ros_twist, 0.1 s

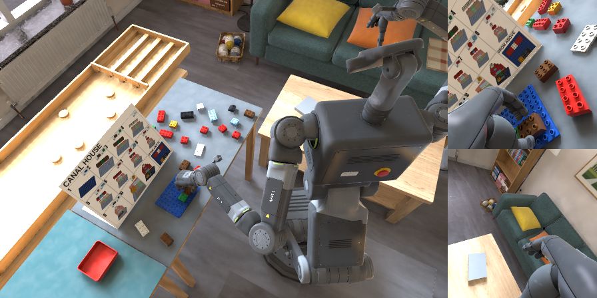R 452 -182 422, 0 0 -100, 100 0 0, 96, tips 15 -12 123, 21 106 124, 4 106 125, -13 107 122, -28 104 102. L 40 584 38, -14 10 -99, -57 -82 0, 32, tips 15 -23 124, 23 -70 125, 7 -70 125, -10 -43 56, -22 -42 51. Base. Camera -509 416 1207, 53 1 -85, -5 -100 -4

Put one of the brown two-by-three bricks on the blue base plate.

right_twist: {linear: {x: -0.003, y: 0.001, z: 0.001}, angular: {x: 0.00, y: 0.00, z: 0.00}}
right_gripper: {position: 0.096}
right_thumb: {thumb_x: 0.000, thumb_y: 0.000, thumb_z: 0.000}
right_index: {index_x: 0.000, index_y: 0.000, index_z: 0.000}
right_middle: {middle_x: 0.000, middle_y: 0.000, middle_z: 0.000}
right_ring: {ring_x: 0.000, ring_y: 0.000, ring_z: 0.000}
right_little: {little_x: 0.000, little_y: 0.000, little_z: 0.000}
left_twist: {linear: {x: 0.164, y: -0.122, z: 0.032}, angular: {x: -0.04, y: -0.06, z: -0.55}}
left_gripper: {position: 0.045}
left_thumb: {thumb_x: 0.000, thumb_y: 0.000, thumb_z: 0.000}
left_index: {index_x: 0.000, index_y: 0.000, index_z: 0.000}
left_middle: {middle_x: 0.000, middle_y: 0.000, middle_z: 0.000}
left_ring: {ring_x: 0.000, ring_y: 0.001, ring_z: 0.021}
left_little: {little_x: -0.002, little_y: 0.009, little_z: 0.024}
cmd_vel: {linear: {x: 0.000, y: 0.000}, angular: {z: 0.00}}
